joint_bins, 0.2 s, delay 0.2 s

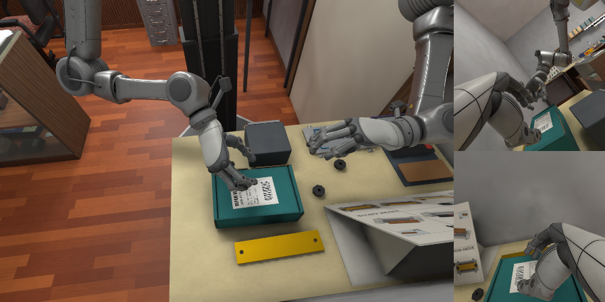R joints 18 29 -56 113 -13 -56 116, 571 -16 947, 29 69 -67, 92 -38 0, 49, tips 13 17 133, 26 82 136, 6 83 135, -11 44 71. L joints 41 50 -67 69 -19 66 63, 573 155 973, -7 -66 -75, 9 74 -66, 51, tips 13 -17 134, 26 -85 135, 7 -85 135, -11 -43 72. Torso joints 850. Base. Camera 810 -116 1423, -54 10 -84, 22 98 -2

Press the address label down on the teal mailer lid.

122 146 133 148 134 125 129 134 128 128 129 128 128 128 128 128 128 128 128 128 128 128 128 129 128 128 128 131 128 128 128 128 128 128 128 128 128 128 128 128 128 128 128 128
